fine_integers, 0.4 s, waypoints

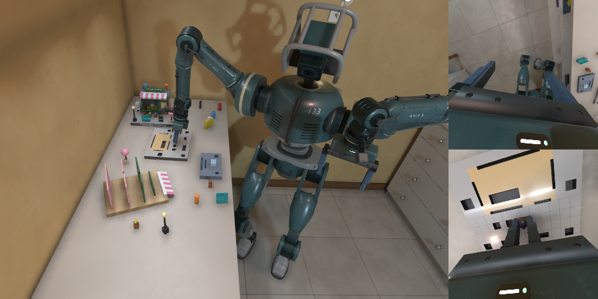R 146 -538 819, 9 -17 -98, -88 -48 0, 16. L 360 211 1110, 0 0 -100, 0 -100 0, 110. Base. Camera 1049 164 1624, -72 -34 -60, -48 87 7
14604,-53762,81935,26063,-15514,2529,1582,35958,21090,110983,-31415,-19,-12,11000,0,0,0

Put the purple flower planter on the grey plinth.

14526,-53837,81280,26052,-15510,2536,992,35950,21116,110993,-31418,-20,-13,11000,-20,1,-2
